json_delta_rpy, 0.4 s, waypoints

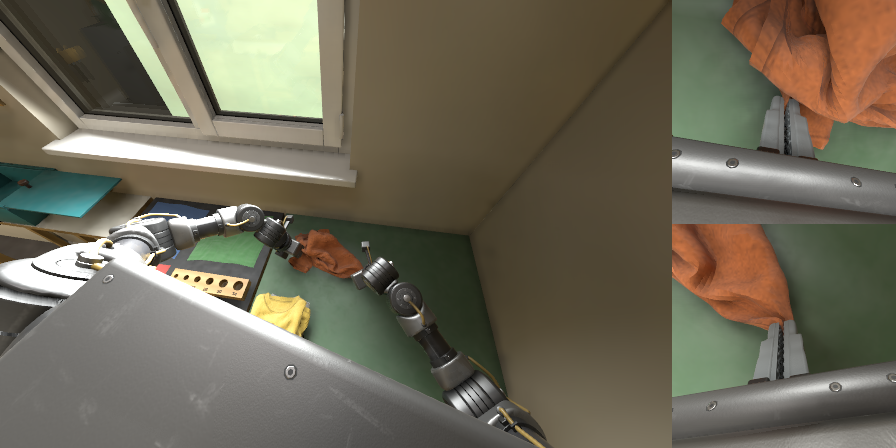R 461 60 65, 39 22 -90, 73 -67 15, 3. L 460 324 30, 28 -17 -95, -13 -98 13, 3. Base. Head 22 53. Camera 119 29 786, 56 22 -80, 38 -93 0

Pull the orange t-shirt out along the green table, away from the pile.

{"right": {"position": {"x": 68.1, "y": -74.3, "z": 113.3}, "rotation": {"roll": -15.6, "pitch": -10.4, "yaw": 15.8}, "grip": 0.05}, "left": {"position": {"x": 19.9, "y": -72.5, "z": 144.8}, "rotation": {"roll": -3.7, "pitch": -13.2, "yaw": 2.8}, "grip": 0.01}, "head": {"pan": -0.1, "tilt": 0.0}}
